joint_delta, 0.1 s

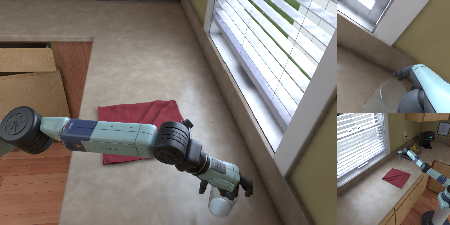R joints 125 -71 109 23 73 52 -9, 647 607 999, 16 14 -98, 75 63 21, 96, tips 15 -12 123, 24 105 124, 6 106 125, -10 40 66, -21 39 59. Camera 808 187 1614, -51 56 -65, 70 72 7

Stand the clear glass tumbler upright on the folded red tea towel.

R503491500493498506504500t500500500i500500500m500500500r500500500l500500500
